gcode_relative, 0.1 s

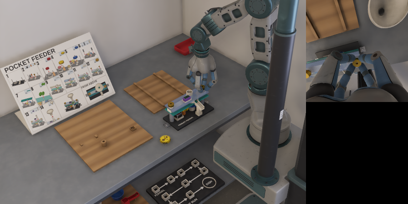R 437 -27 102, 0 0 -100, -87 -49 0, 19, tips 0 -20 156, 19 0 157, 0 19 157, -19 0 157. Base. Camera -590 934 1148, 65 -44 -62, -61 -79 -8

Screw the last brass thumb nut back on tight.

G91 G1 X0.0 Y0.0 Z0.0 A0.0 B0.0 C0.0 S25.5
M100 (thumb) 0.0 -2.5 0.1
M100 (index) 2.5 0.0 0.2
M100 (middle) 0.0 2.6 0.3
M100 (ring) -2.6 0.0 0.2
